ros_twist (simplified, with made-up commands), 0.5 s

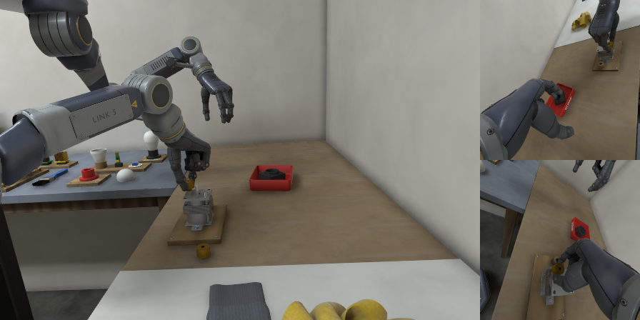R 359 210 98, -1 0 -100, 12 99 0, 8, tips 13 31 124, 17 63 125, 6 44 65, -10 41 57, -21 39 52. L 321 500 206, 0 0 -100, -88 48 0, 74, tips 15 -2 124, 24 -92 126, 6 -91 126, -10 -40 66, -21 -39 59. Base. Camera 692 -389 326, -31 91 -26, 95 30 -6

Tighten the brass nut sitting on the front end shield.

right_twist: {linear: {x: 0.001, y: 0.000, z: 0.000}, angular: {x: -0.01, y: -0.01, z: -2.01}}
right_gripper: {position: 0.000}
right_thumb: {thumb_x: 0.003, thumb_y: 0.000, thumb_z: 0.001}
right_index: {index_x: 0.000, index_y: 0.000, index_z: 0.000}
right_middle: {middle_x: 0.000, middle_y: 0.001, middle_z: -0.003}
right_ring: {ring_x: -0.002, ring_y: 0.003, ring_z: -0.003}
right_little: {little_x: -0.001, little_y: 0.002, little_z: -0.002}
left_twist: {linear: {x: 0.000, y: 0.000, z: 0.000}, angular: {x: 0.00, y: 0.00, z: 0.00}}
left_gripper: {position: 0.074}
left_thumb: {thumb_x: 0.000, thumb_y: 0.000, thumb_z: 0.000}
left_index: {index_x: 0.000, index_y: 0.000, index_z: 0.000}
left_middle: {middle_x: 0.000, middle_y: 0.000, middle_z: 0.000}
left_ring: {ring_x: 0.000, ring_y: 0.000, ring_z: 0.000}
left_little: {little_x: 0.000, little_y: 0.000, little_z: 0.000}
cmd_vel: {linear: {x: 0.000, y: 0.000}, angular: {z: 0.000}}
